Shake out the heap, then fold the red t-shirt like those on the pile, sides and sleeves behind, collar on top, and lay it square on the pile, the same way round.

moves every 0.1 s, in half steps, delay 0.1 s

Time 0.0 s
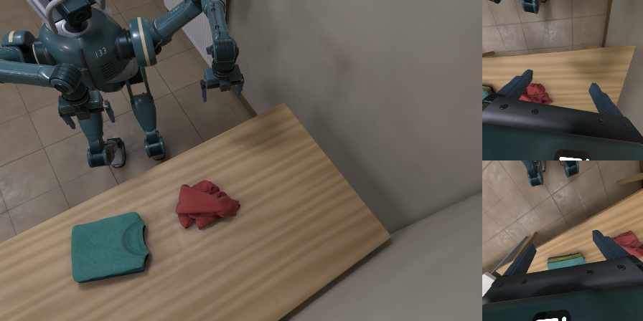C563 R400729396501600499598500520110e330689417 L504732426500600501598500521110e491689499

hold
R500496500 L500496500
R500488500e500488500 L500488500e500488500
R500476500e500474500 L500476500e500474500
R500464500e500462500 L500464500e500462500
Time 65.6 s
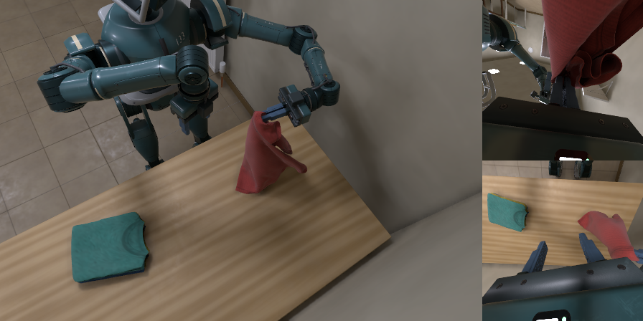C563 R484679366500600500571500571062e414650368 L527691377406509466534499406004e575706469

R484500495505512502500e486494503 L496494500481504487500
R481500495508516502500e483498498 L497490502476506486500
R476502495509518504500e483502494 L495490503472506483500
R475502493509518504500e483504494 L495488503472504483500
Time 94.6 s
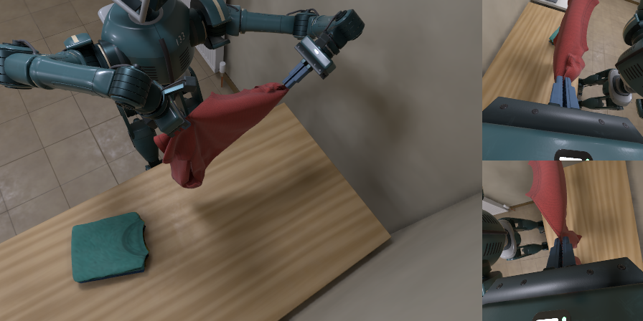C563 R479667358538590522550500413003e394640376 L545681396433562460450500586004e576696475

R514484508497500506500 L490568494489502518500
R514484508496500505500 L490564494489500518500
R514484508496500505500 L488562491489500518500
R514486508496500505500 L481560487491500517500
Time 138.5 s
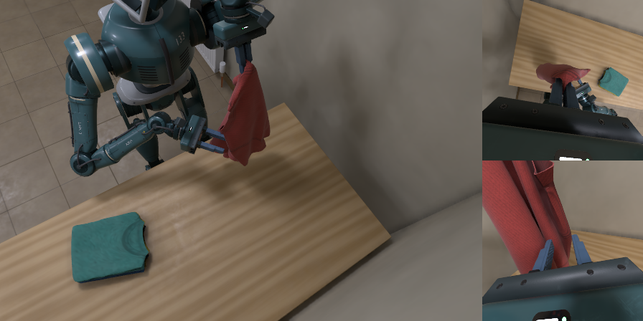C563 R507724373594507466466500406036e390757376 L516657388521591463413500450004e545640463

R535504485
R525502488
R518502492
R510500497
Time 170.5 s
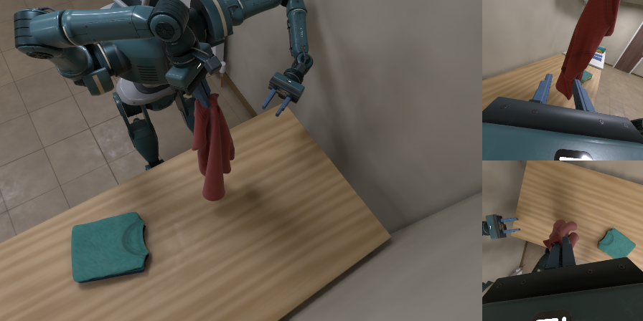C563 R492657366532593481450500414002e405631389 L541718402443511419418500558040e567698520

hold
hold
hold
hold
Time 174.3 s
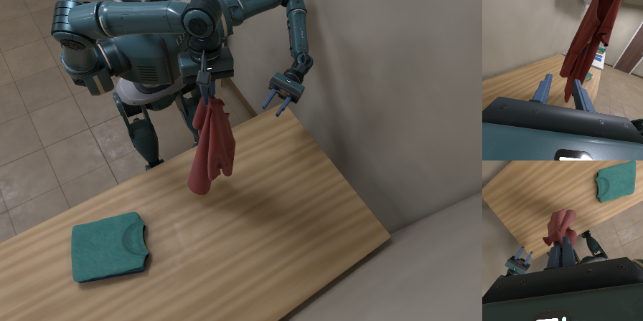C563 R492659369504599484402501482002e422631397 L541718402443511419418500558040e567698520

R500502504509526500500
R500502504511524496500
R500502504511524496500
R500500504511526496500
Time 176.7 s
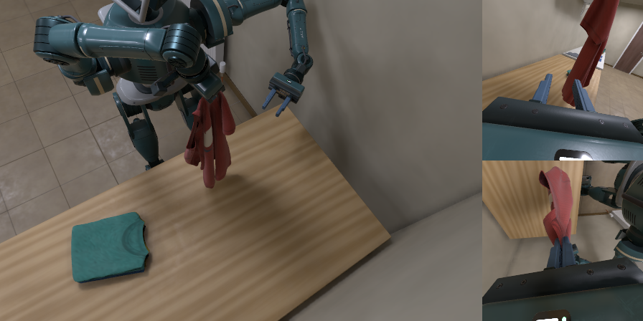C563 R493661374524595520436501577002e414634387 L541718402443511419418500558040e567698520

hold
hold
hold
hold
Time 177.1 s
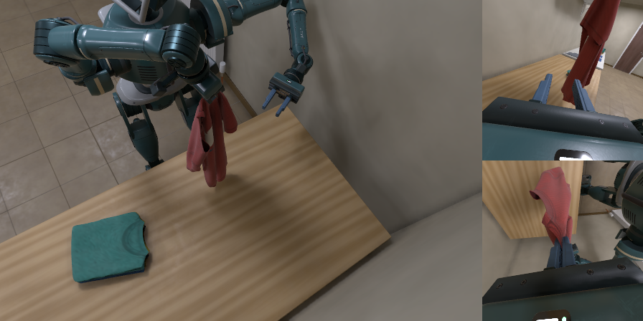C563 R493661374524595520436500577002e414634387 L541718402443511419418500558040e567698520

hold
hold
hold
hold
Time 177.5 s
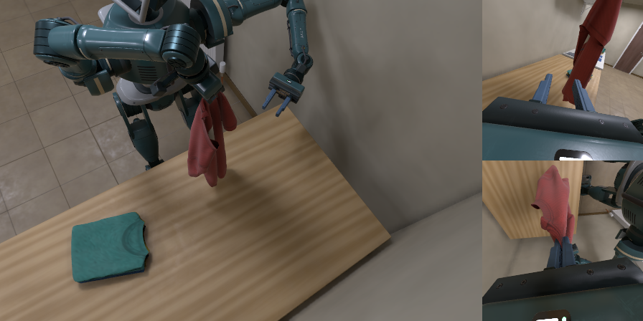C563 R493661374524595520436500577002e414634387 L541718402443511419418500558040e567698520

hold
hold
hold
hold
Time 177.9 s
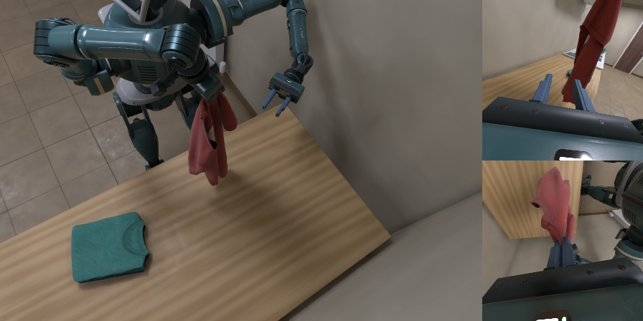C563 R493661374524595520436500577002e414634387 L541718402443511419418500558040e567698520

hold
hold
hold
hold
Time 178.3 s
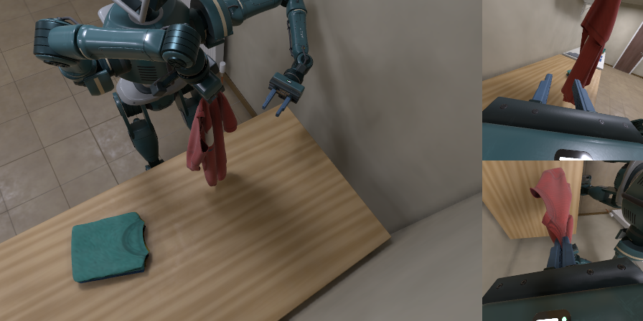C563 R493661374524595520436500577002e414634387 L541718402443511419418500558040e567698520

hold
hold
hold
hold
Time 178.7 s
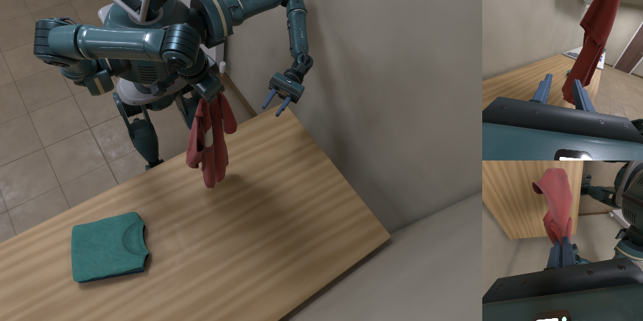C563 R493661374524595520436500577002e414634387 L541718402443511419418500558040e567698520

hold
hold
hold
hold
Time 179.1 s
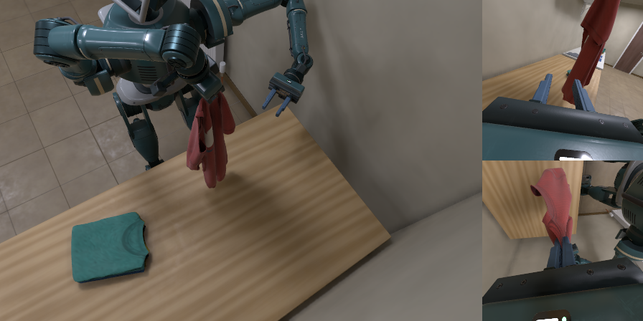C563 R493661374524595520436500577002e414634387 L541718402443511419418500558040e567698520

hold
hold
hold
hold
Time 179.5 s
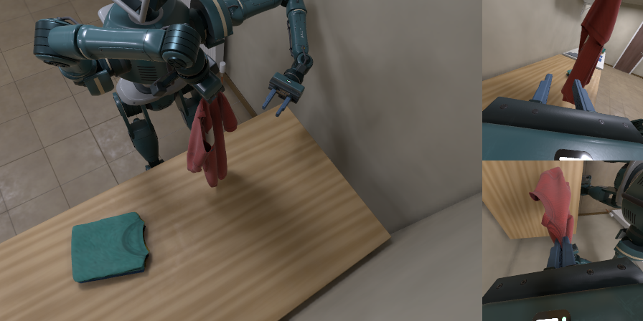C563 R493661374524595520436500577002e414634387 L541718402443511419418500558040e567698520

hold
hold
hold
hold
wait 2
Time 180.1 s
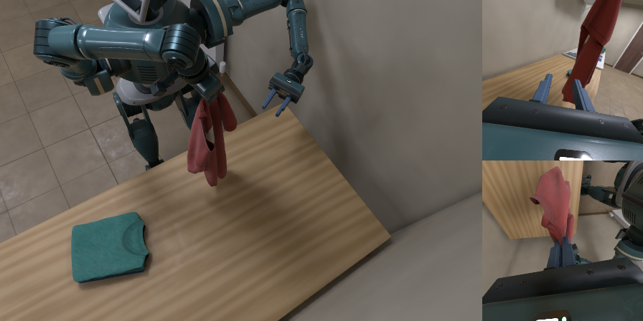C563 R493661374524595520436500577002e414634387 L541718402443511419418500558040e567698520

hold
hold
hold
hold
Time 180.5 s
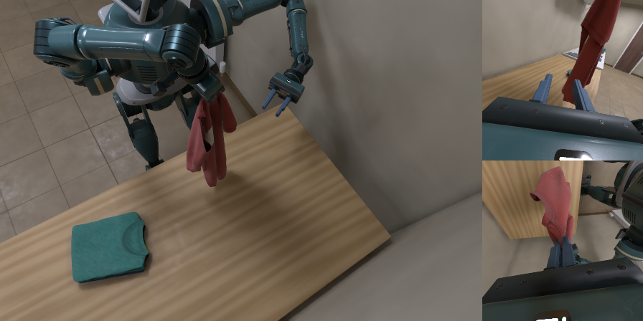C563 R493661374524595520436500577002e414634387 L541718402443511419418500558040e567698520

hold
hold
hold
hold
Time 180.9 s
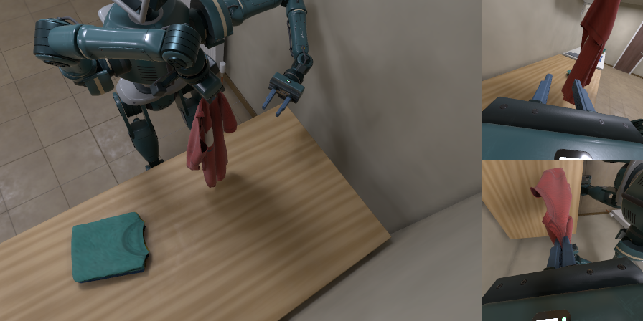C563 R493661374524595520436500577002e414634387 L541718402443511419418500558040e567698520

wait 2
R498500501500496500500
R498500501500492500500
R497500502500488500500
R496502500498484501500
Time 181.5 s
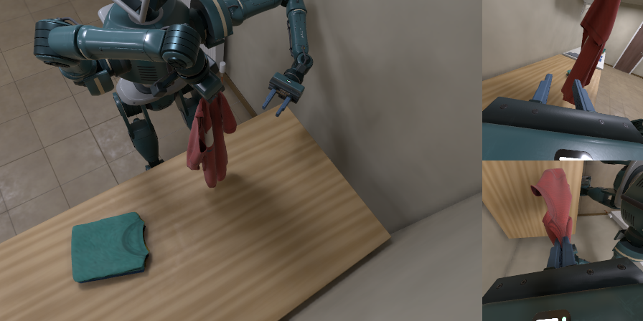C563 R493661374524595520434500575002e414635386 L541718402443511419418500558040e567698520

R494502501499482503500
R492502502499478503500
R492502502498476501500
R492502502500478500500
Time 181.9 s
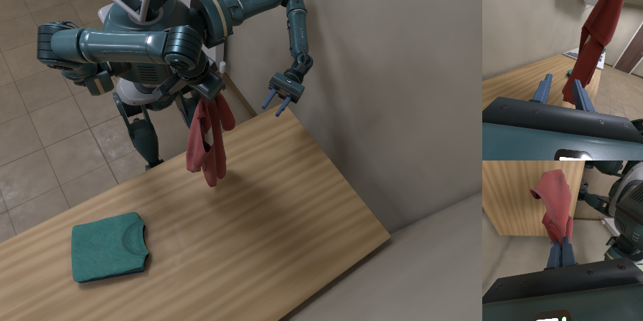C563 R492662374520595522426500567002e415636385 L541718402443511419418500558040e567698520

R491502500500478500500
R493502499498476501500
R494502501498476501500
R492502502498478501500
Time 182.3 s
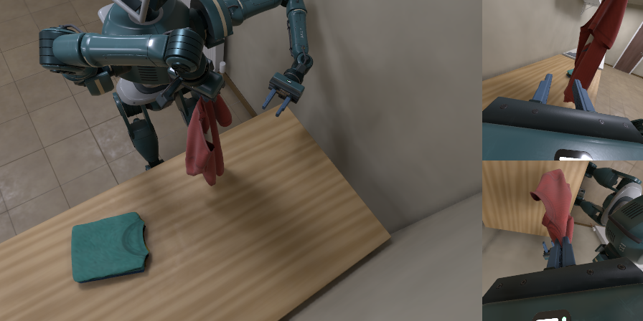C563 R490662374515596525414500551002e416637383 L541718402443511419418500558040e567698520

R492500502500478500500
R491500500500476500500
R491502500499476503500
R492504502499476503500
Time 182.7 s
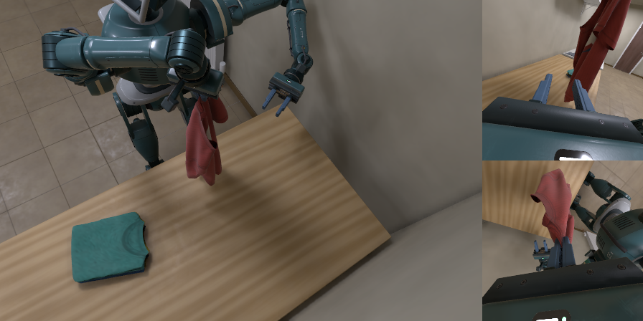C563 R488662375510596526406501535002e417638382 L541718402443511419418500558040e567698520

R492502502498478501500
R491502500497478499500
R491502500500476500500
R491502500500476500500
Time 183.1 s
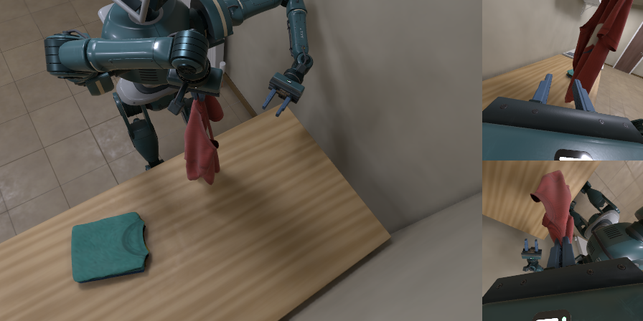C563 R487663375505596526402500519002e418639381 L541718402443511419418500558040e567698520

R493502499498478501500
R491502500497478499500
R492502502497478499500
R491502500498478501500
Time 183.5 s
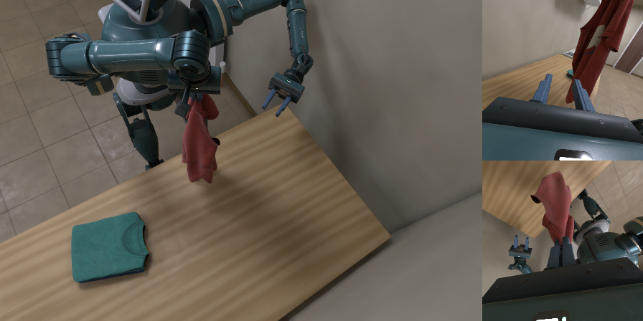C563 R485664375500597526400500502002e419640381 L541718402443511419418500558040e567698520

R491502500498476501500e501498502
R491502500499476498500e499496503
R491502500499476498500
R491502500498478501500
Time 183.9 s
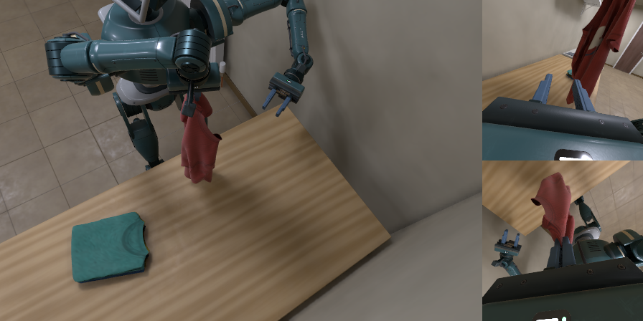C563 R483664375496597524401500484002e419640381 L541718402443511419418500558040e567698520

R491502500498478501500e499494507
R491502500498478501500e495490512
R491502500499480498500e497490511
R493502499499482498500e498494508
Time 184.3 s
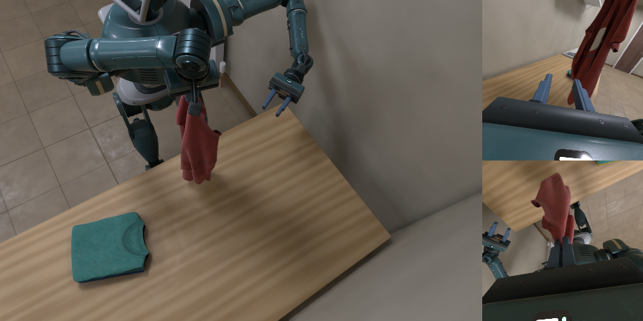C563 R481665375492597522405500468002e418639382 L541718402443511419418500558040e567698520

R496500500498486501500
R497500499498490501500
R498500501
hold
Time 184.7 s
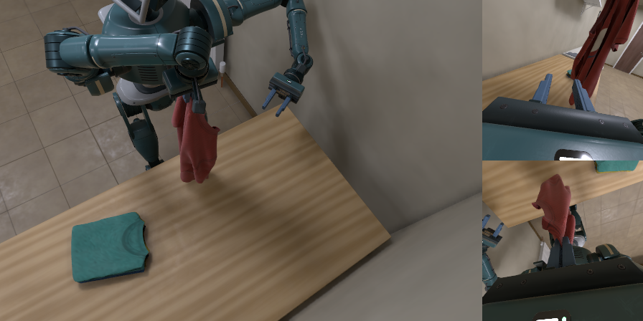C563 R480665375490597520409499458002e418638383 L541718402443511419418500558040e567698520

hold
hold
hold
hold
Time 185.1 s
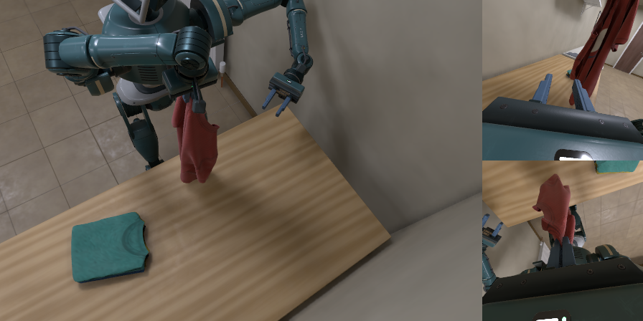C563 R480665375490597520409499457002e418638383 L541718402443511419418500558040e567698520

hold
hold
hold
hold
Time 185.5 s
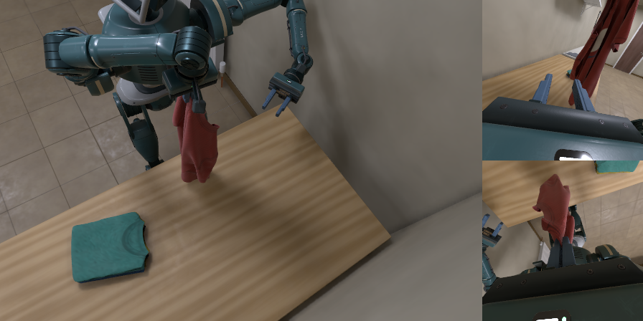C563 R480665375490597520409499458002e418638383 L541718402443511419418500558040e567698520

hold
hold
hold
hold
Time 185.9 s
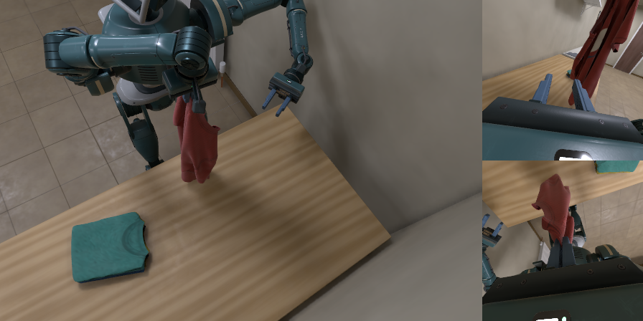C563 R480665375490597520409499458002e418638383 L541718402443511419418500558040e567698520

hold
hold
hold
hold
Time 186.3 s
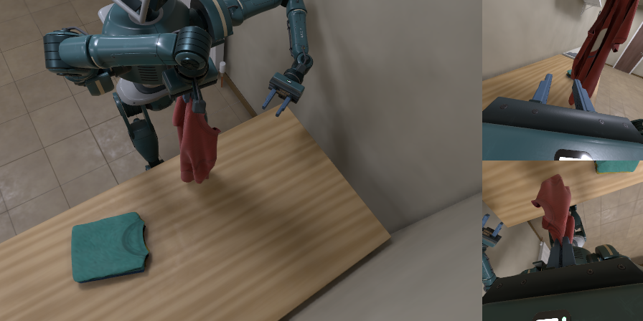C563 R480665375490597520409499458002e418638383 L541718402443511419418500558040e567698520

hold
hold
hold
hold
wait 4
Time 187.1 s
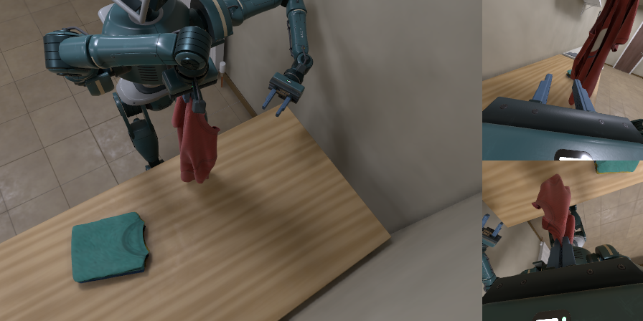C563 R480665375490597520409499458002e418638383 L541718402443511419418500558040e567698520

hold
hold
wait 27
L490500494500500500506
L480502488
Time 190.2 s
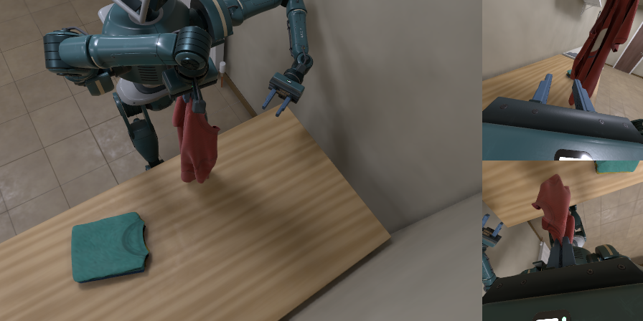C563 R480665375490597520409499458002e418638383 L541718402443511419418500557041e567698520

L469504481
L459504472
L449504467
L444504462
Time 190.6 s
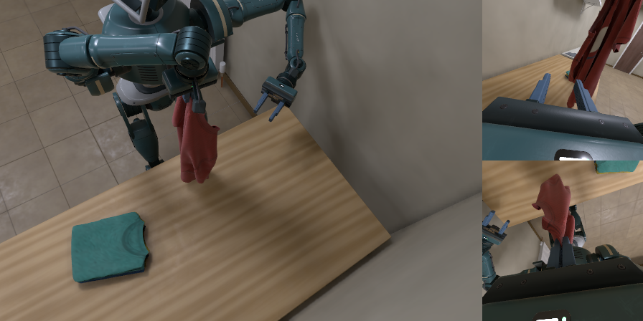C563 R480665375490597520409499458002e418638383 L533719397443511419418500558046e568700517

L442504462
L443506461e518520451
L445506460e517514440
L445504460
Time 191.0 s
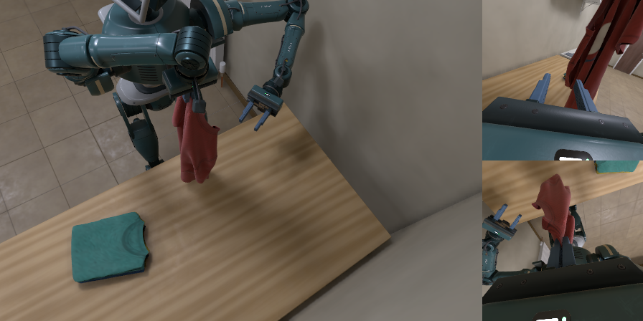C563 R480665375490597520409499458002e418638383 L521720389443511419418500558046e572706507

L447506459
L449506458
L449506458
L450506457
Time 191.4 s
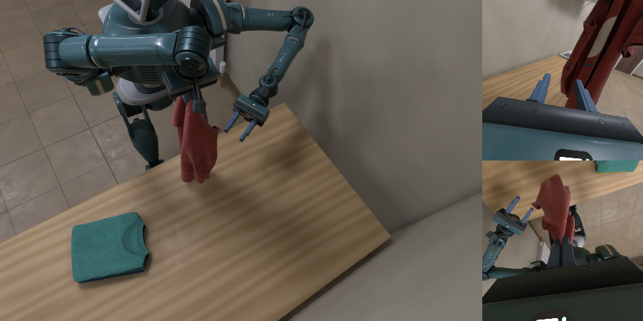C563 R480665375490597520409499458002e418638383 L510721381443511419418500558046e575707493

L455506452
L460508449
L465508451
L473506456
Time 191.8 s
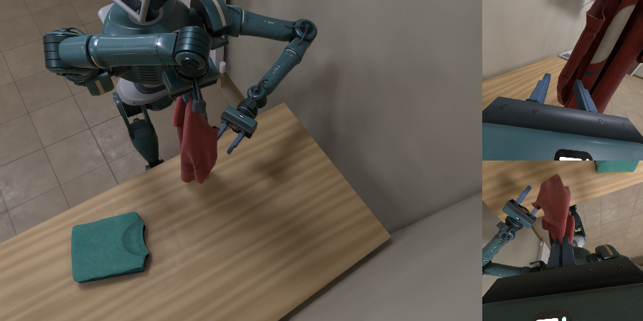C563 R480665375490597520409499458002e418638383 L499723369443511419418500558046e576706476

R500500500 L480504465
L486502476
L493500488
hold
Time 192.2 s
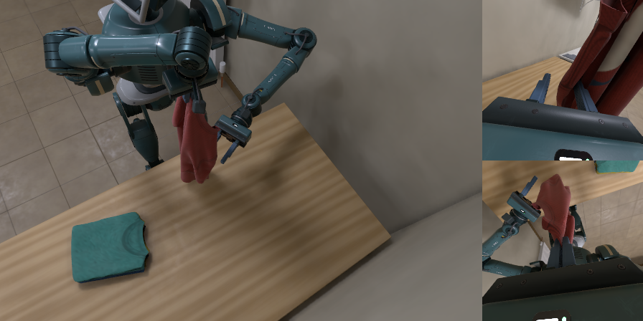C563 R480665375490597520409499458002e418638383 L495723363443511419418500558046e574706466

hold
hold
L497500502500500500479
L495500503500500500460
L497500502500500500460
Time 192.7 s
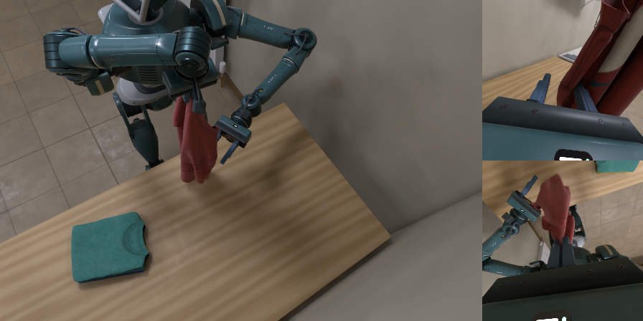C563 R480665375490597520409499458002e418638383 L495723363443511419418500558041e574706465

hold
hold
hold
hold
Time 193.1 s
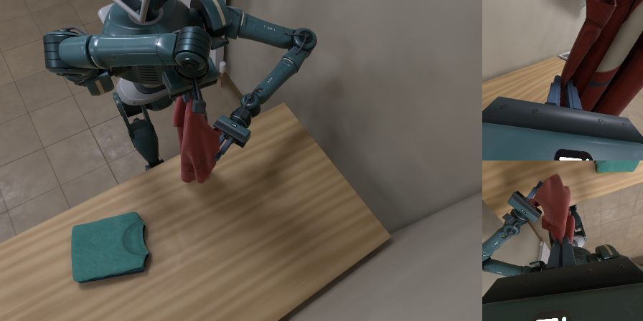C563 R480665375490597520409499458002e418638383 L494723363443511419418500558005e574706465

hold
hold
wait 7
R501500497499494498500 L506498503502500499500
R500498496499490498500 L514494508503502498500
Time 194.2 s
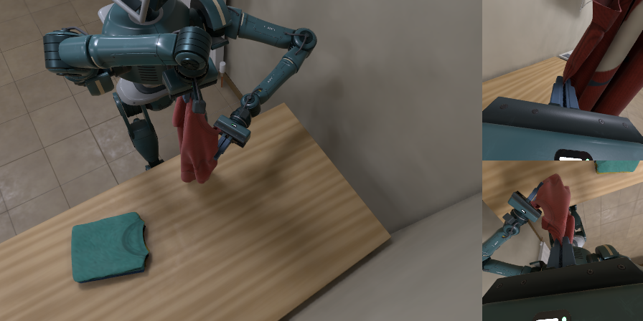C563 R480665375490597520410500457002e418638383 L494723363443511419418500558003e574706465

R500498496498484497500 L522490515504504495500
R501498493497478495500 L527486519508506493500
R500498491496474493500e497496502 L532484521509506492500
R500496488496470493500 L538482522510508490500
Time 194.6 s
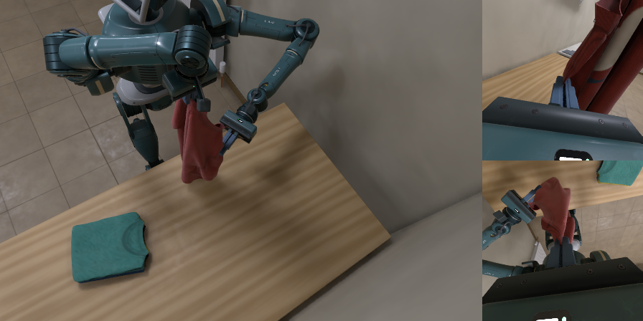C563 R480665374490598517415501447002e418638382 L499722366441516421420500560003e575700469

R501496490495468491500 L538480522512508489500
R501498490495468491500 L538478522512508489500
R500500488494470494500 L536478523510508490500
R501498490496468493500 L534478524511508491500
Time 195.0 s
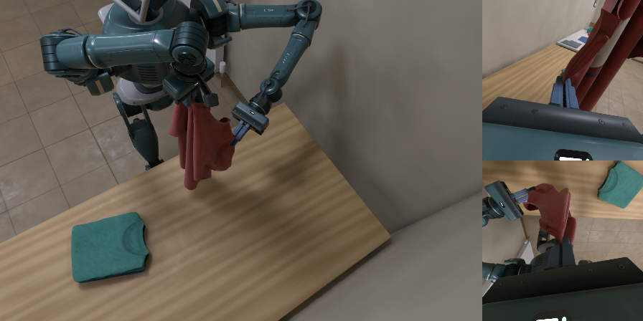C563 R480664372493599512429503429002e417638382 L507718370439527426423502564003e575687477

R504498491496468493500 L535480522513508490500e490450526
R503500489495470491500 L532478521512508489500
R501500490495470491500 L529478518510508490500
R501498490496468493500 L529478518510508490500
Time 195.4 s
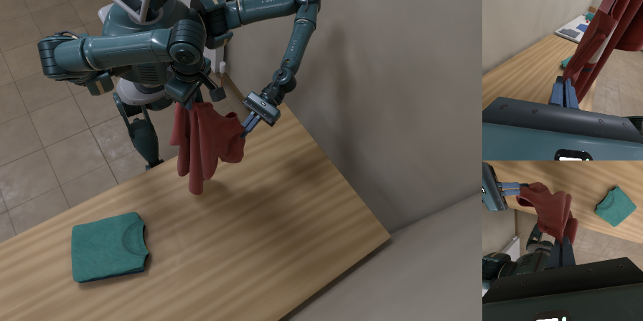C563 R480664369496600506450504413002e416639381 L516712376437539433428502569003e573677483

R503498489496468493500 L529476518513508490500e496488514
R504500491495468491500 L529476518513508490500e499496510
R504500491495470491500 L525476516510508490500e498496505
R504500491496470493500 L522474515510508490500
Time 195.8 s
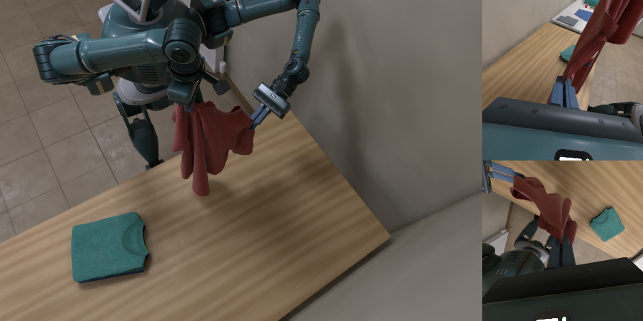C563 R481664367501600503470503405002e414640379 L521708379437548439431501573003e572674486

R504500491496468493500 L522474515512510489500
R505500493496468493500 L520476514511512487500
R505500493499470494500 L517474513508512486500
R503500494502468495500 L517474513507514484500
